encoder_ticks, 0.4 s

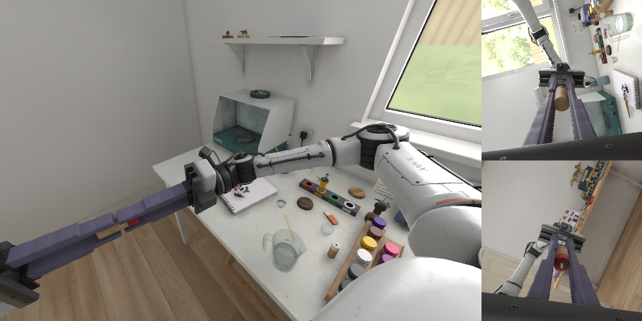R joints 84 55 -101 107 10 39 -38, 429 -3 312, -1 100 0, 26 0 -97, 23. L joints 86 58 -105 107 12 42 150, 429 27 312, 0 -100 0, 9 0 -100, 22. Torso joints 333. Base. Head -35 34. Camera 142 -50 581, 68 -47 -56, -57 -82 0
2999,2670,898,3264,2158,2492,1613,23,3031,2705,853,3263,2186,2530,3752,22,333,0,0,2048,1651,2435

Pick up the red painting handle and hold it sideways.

2999,2669,897,3262,2158,2492,1614,0,3031,2704,853,3261,2187,2531,3752,0,333,-110,-2,2075,1651,2435
